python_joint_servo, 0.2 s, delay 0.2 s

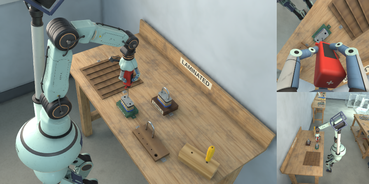R joints -15 -1 115 -2 58 -14, 361 97 236, 2 1 -100, 87 50 2, 37, tips 0 -21 144, 29 12 146, -23 15 145. Torso joints 268. Base. Camera -16 -995 1317, 26 65 -71, 94 -33 5
arm.servo_j([-0.262, -0.025, 2.001, -0.034, 1.008, -0.244])
arm.gripper.move(0.037)
arm.move_thumb(0.000, -0.021, 0.144)
arm.move_index(0.029, 0.012, 0.146)
arm.move_middle(-0.023, 0.015, 0.145)
torso.move(0.268)
base.move(0.000, 0.000, 0.000)

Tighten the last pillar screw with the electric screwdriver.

arm.servo_j([-0.223, -0.055, 2.033, -0.033, 1.002, 0.019])
arm.gripper.move(0.022)
arm.move_thumb(0.000, 0.000, 0.133)
arm.move_index(-0.014, -0.006, 0.118)
arm.move_middle(0.015, 0.001, 0.121)
